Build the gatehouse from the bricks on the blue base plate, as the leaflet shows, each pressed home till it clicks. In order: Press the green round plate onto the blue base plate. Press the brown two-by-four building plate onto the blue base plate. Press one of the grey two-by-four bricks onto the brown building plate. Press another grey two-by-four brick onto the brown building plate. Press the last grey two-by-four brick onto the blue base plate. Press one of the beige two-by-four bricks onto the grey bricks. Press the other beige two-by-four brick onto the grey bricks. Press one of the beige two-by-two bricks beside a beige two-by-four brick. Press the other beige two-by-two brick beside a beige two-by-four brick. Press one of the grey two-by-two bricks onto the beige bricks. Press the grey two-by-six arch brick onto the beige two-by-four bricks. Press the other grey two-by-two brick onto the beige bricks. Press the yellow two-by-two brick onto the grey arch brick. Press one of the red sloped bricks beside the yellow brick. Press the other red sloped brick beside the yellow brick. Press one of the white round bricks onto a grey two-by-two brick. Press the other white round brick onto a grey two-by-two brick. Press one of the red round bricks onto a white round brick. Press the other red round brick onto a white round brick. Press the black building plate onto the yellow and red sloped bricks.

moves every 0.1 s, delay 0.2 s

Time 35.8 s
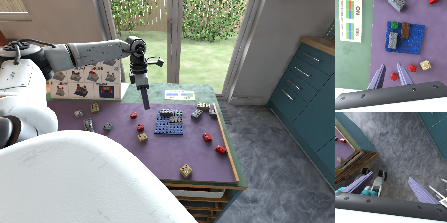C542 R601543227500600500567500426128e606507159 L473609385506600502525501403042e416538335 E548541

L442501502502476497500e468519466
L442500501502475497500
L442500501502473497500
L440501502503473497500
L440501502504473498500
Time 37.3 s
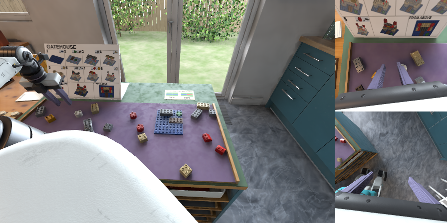C542 R601543227500600500567500426128e606507159 L373609387496596529599499516042e385555294 E548541

L443505502502486502500
L449510502502490502500e507499518
L465514501501495502500
L482515501
L493509502
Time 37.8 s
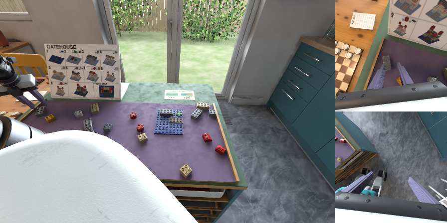C542 R601543227500600500567500426128e606507159 L343613387487594531591499542042e387553300 E548541

L498503502501500501500
hold
L500500500
hold
hold
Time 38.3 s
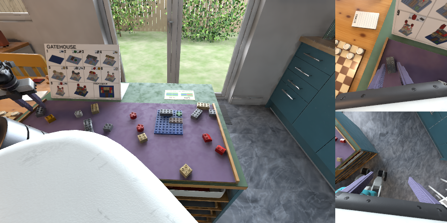C542 R601543227500600500567500426128e606507159 L339616387486594532591500542042e388554302 E548541

L499501501500499500500
L498503502
L499507503
L499510501
L500509501
L500507500
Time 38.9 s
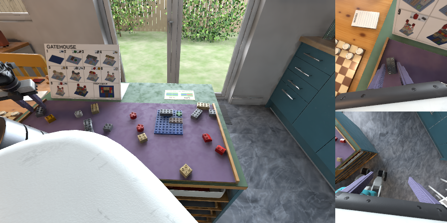C542 R601543227500600500567500426128e605507159 L339618388486594531590500543042e389554304 E548541

L500504500
hold
hold
L500500500499500500460
hold
L500500500500500500500
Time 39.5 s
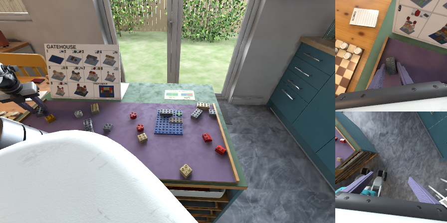C542 R601543227500600500567500426128e606507159 L339621388486594531590500543042e390555304 E548541

hold
L500500500
hold
hold
hold
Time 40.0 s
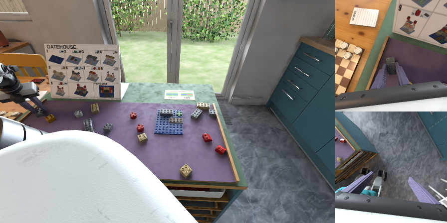C542 R601543227500600500567500426128e606507159 L339621388486594531590500543030e390555305 E548541

L503486500
L510474499500501500500
L526475496500502500500e490500478
L542482495500503500500e490507473
L553489494500504500500
L560494493499505499500
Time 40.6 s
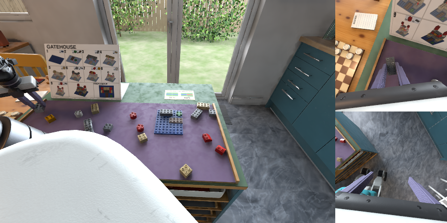C542 R601543227500600500567500426128e605507159 L342614388485594531591500542030e387553299 E548541

L562497493499505498500
L563499494499506498500e499506491
L563500493499506499500e500505496
L563499494499506499500e500501499
L563499494499507498500e501501504
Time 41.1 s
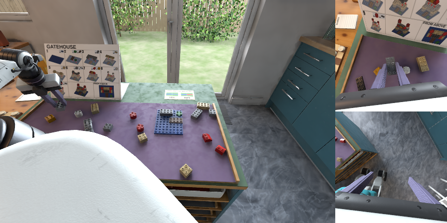C542 R601543227500600500567500426128e605507159 L376609385488594533594501533030e384556288 E548541

L563499494499507499500e502501508
L563498493500507499500e504500513
L563498494500508499500e505497517
L563499494499508499500e506495522
L563498494499507499500e509492528
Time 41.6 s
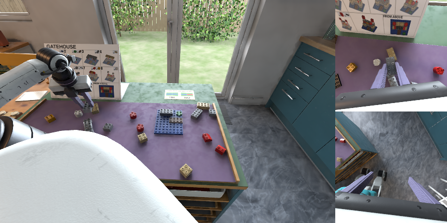C542 R601543227500600500567500426128e605507159 L411607381492594534598501521030e385556291 E548541

L562498493499506499500e511491530
L561498493500506499500e514490532
L561498494500507499500e519488536
L562498494500507499500
L562498494500505500500
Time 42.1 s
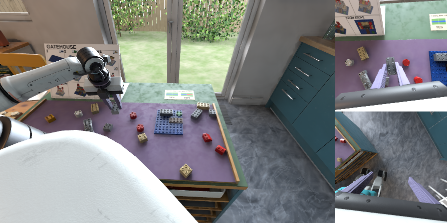C542 R601543227500600500567500426128e605507159 L445607378497594534600500509030e390552306 E548541

L562498493500505500500
L561500493500505499500
L558503493499504499500
L547507495
L532512497500501499500
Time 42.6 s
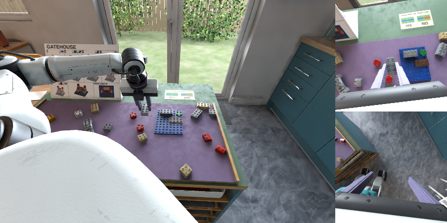C542 R601543227500600500567500426128e605507159 L479606374500594535600501498030e407540329 E548541

L516512498
L505509499
L501506501
L500504501
hold
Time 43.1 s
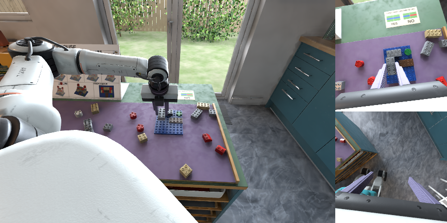C542 R601543227500600500567500426128e606507159 L495611372501594534600500496030e421536338 E548541

hold
hold
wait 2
L500502500
L501504500
L501508500
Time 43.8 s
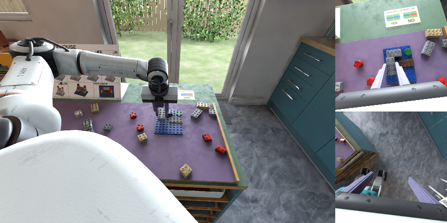C542 R601543227500600500567500426128e606507159 L495612373501594534600500496030e421536338 E548541

L500511500
L500511501501501500500
L500509502
L500508501500500500500
L500508500
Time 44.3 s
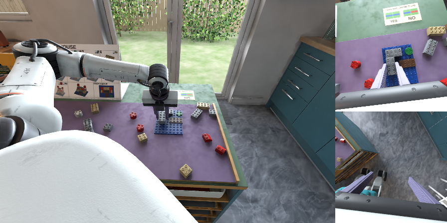C542 R601543227500600500567500426128e606507159 L495617373502594534600500496030e421537338 E548541

L500508500
L500511500
L500514500
L500515500
hold
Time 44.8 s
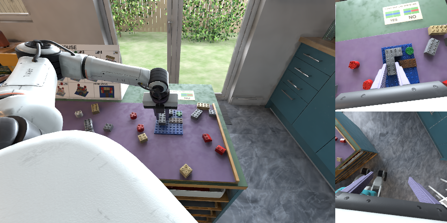C542 R601543227500600500567500426128e606507159 L495619374501594535600500496030e422538339 E548541

hold
L500508499e502498500
L500502499
L500501499
hold
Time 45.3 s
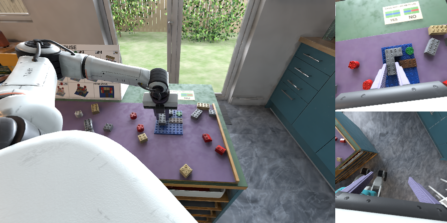C542 R601544227500600500567500426128e606507159 L495620373501594535600500496030e422537339 E548541

hold
L500505500
L500509500
L500511500
L500513500
L500515500
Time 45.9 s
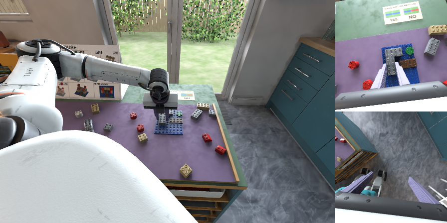C542 R601544227500600500567500426128e606507159 L495620374501594535600500496030e423537340 E548541

L500517500
L500518500
L499519500
hold
L500518500
L500510499
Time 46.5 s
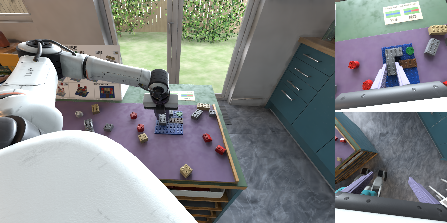C541 R601544227500600500567500426128e606507160 L495620374501593536600500496030e423537340 E548541

L500503499
L500501499
hold
hold
hold
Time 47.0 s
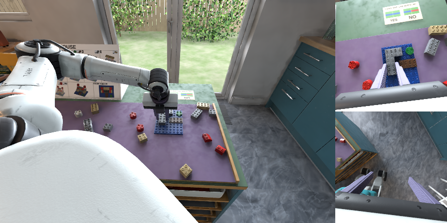C542 R601543227500600500567500426128e606507159 L495619373501593536600500496030e422537339 E548541

L500501500499500500514
L500501500499500500512
hold
hold
hold
hold
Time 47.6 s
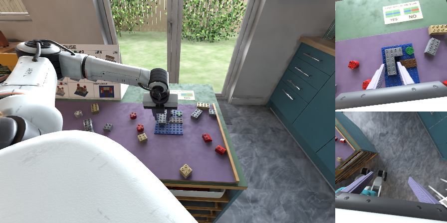C542 R601543227500600500567500426128e606507159 L495620373501594535600500496044e422537339 E548541

L500498500
L502486500499498500500
L506475501497492500500
L522476506492477499500e536483514
L540484510486463497500
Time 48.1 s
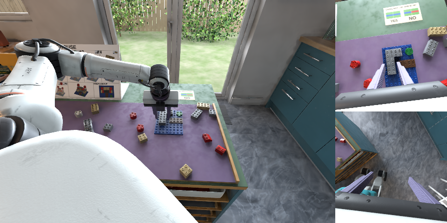C542 R601543227500600500567500426128e606507159 L496616373501594534600500499042e422537339 E548541

L550492511484456495500
L551500509485455493500
L552507511489461492500
L551513513493470492500
L536517511497483495500
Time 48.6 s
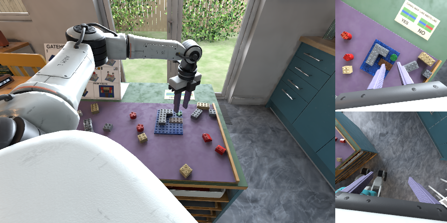C542 R601543227500600500567500426128e605507159 L519610378495600505575501566042e451531346 E548541

L518517506
L505511503
L501505502
hold
hold
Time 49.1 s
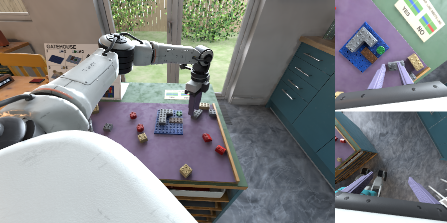C542 R601543227500600500567500426128e605507159 L533617382500600500560500580042e468536346 E548541

hold
L507492503500500500532
L514487506
L514497505
L508510502
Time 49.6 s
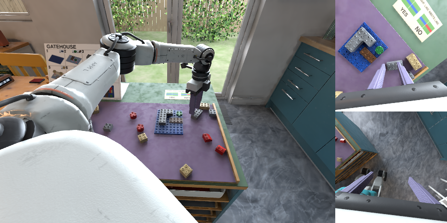C542 R601543227500600500567500426128e606507159 L535615383500600500560500580042e469535346 E548541

L503510501
hold
hold
hold
hold
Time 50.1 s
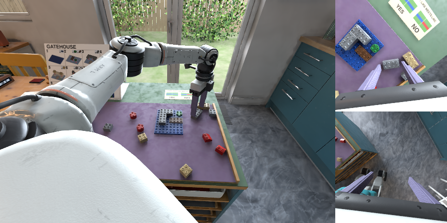C542 R601543227500600500567500426128e605507159 L538617384500600500560500580074e474537345 E548541

L500506500
L500512500
L500513500
L500509500
L500505499
hold
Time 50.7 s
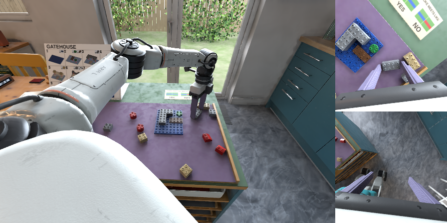C542 R601543227500600500567500426128e605507159 L538621384500600500560500580074e475539345 E548541

L500500500
hold
L500500500500500500460
L500500500500500500460
L500500500500500500460
hold
L500500500500500500490
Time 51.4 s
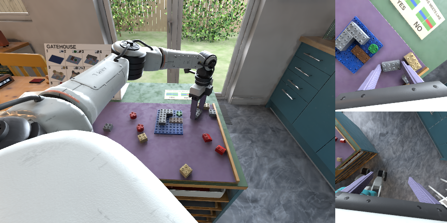C542 R601543227500600500567500426128e605507159 L538622384500600500560500580074e475539345 E548541

L500500500500500500490
L500500500500500500490
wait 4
L500485500
L497471498500504500500
L480468488500518500500
L462474478500532500500e448480505
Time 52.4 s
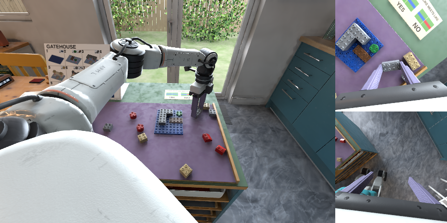C542 R601543227500600500567500426128e605507159 L538617384500600500561500580063e474538345 E548541

L452482472499542500500e438487501
L448491469498547501500
L447498468499544501500
L448502469499536501500
L458507475499521501500
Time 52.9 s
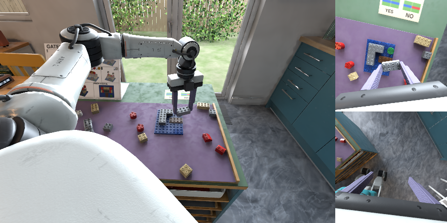C542 R601543227500600500567500426128e605507159 L515607370501600501597499522063e447531346 E548541

L473512483
L486513492499501501500
L495510498
L500506500
L500504500
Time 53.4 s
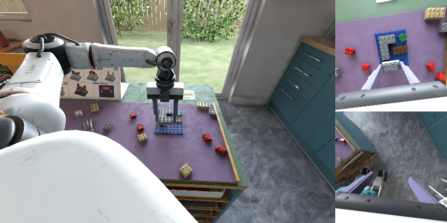C542 R601543227500600500567500426128e605507159 L499611361500600500600500496063e427535341 E548541

L500502500
hold
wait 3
L499502500
L498505500500501500500
L498509500
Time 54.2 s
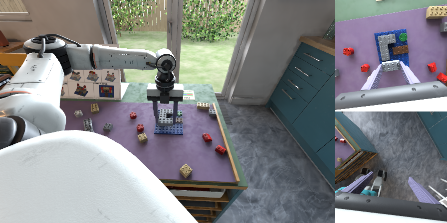C542 R601543227500600500567500426128e605507159 L499613361500600500600500496063e427535341 E548541

L500511500
L500510501
L500509501
L500508500
L500508500
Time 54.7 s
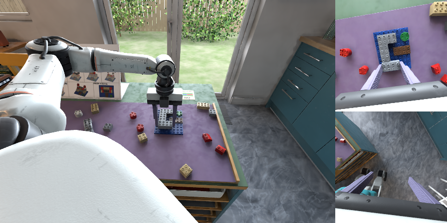C542 R601543227500600500567500426128e605507159 L499618361500600500600500496063e427537341 E548541

L500508500
L500512500
L500514500
L500514500
hold
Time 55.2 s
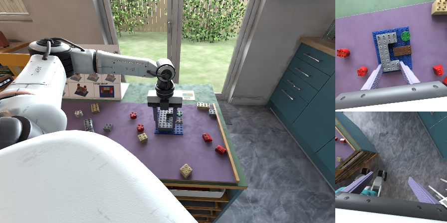C542 R601543227500600500567500426128e606507159 L499620361500600500600500496063e428537342 E548541

hold
L500508500
L500503500
L500501500
hold
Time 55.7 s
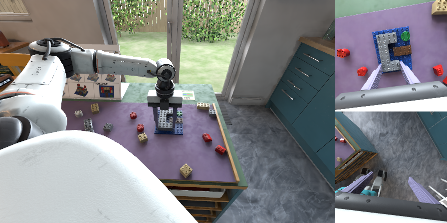C542 R601543227500600500567500426128e606507159 L499620361500600500600500496063e428537342 E548541

hold
hold
L500501500500500500514
L500501500500500500511
hold
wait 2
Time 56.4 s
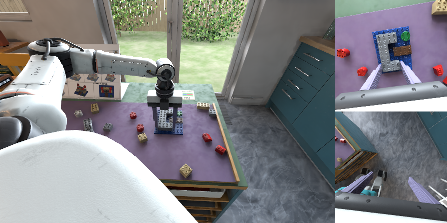C542 R601543227500600500567500426128e605507159 L499620361500600500600500496066e428537341 E548541

hold
L500498500e501497500
L501488500e498494499
L504477503501500500500e501493500
L517475514503501500500e515490505
